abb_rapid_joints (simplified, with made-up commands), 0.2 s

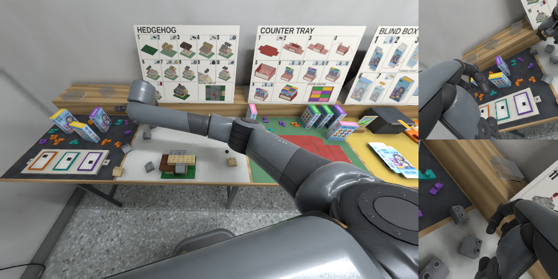R joints 67 9 -59 70 29 -78 63, 663 120 52, -1 1 -100, 100 9 0, 22, tips 17 19 107, 26 73 109, 6 44 75, -13 40 66. L joints 108 137 -79 140 105 -74 29, 398 386 304, 1 -1 -100, -100 -2 -1, 22, tips 18 -20 107, 26 -73 109, 6 -44 75, -13 -40 67. Torso joints 529. Head -14 51. Camera 124 -18 499, 61 -15 -77, -24 -97 0
T_ROB_R: MoveAbsJ [67.1,9.2,-58.5,70.3,29.5,-77.9,63.4], v10, fine, tool0;
T_ROB_R: g_MoveTo 22.5;
T_ROB_R: Set_thumb [17.5,19.3,107.4];
T_ROB_R: Set_index [26.3,72.8,109.1];
T_ROB_R: Set_middle [5.6,43.8,74.7];
T_ROB_R: Set_ring [-13.1,40.2,66.4];
T_ROB_L: MoveAbsJ [108.3,137.3,-78.8,139.9,104.6,-73.7,29.1], v10, fine, tool0;
T_ROB_L: g_MoveTo 21.9;
T_ROB_L: Set_thumb [17.6,-19.8,107.3];
T_ROB_L: Set_index [26.3,-72.7,108.9];
T_ROB_L: Set_middle [5.6,-43.8,74.8];
T_ROB_L: Set_ring [-13.1,-40.2,66.6];
Set_torso [529.0];
Set_head [-14.1,50.7];

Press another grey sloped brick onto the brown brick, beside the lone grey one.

T_ROB_R: MoveAbsJ [67.3,8.7,-58.7,69.0,29.5,-77.1,63.3], v30, fine, tool0;
T_ROB_R: g_MoveTo 22.3;
T_ROB_R: Set_thumb [17.5,19.1,107.4];
T_ROB_R: Set_index [26.2,72.9,109.1];
T_ROB_R: Set_middle [5.6,43.7,74.5];
T_ROB_R: Set_ring [-13.1,40.2,66.5];
T_ROB_L: g_MoveTo 22.4;
T_ROB_L: Set_thumb [17.7,-19.9,107.3];
T_ROB_L: Set_index [25.9,-72.1,108.8];
T_ROB_L: Set_middle [5.6,-43.8,74.4];
T_ROB_L: Set_ring [-13.3,-40.4,67.0];
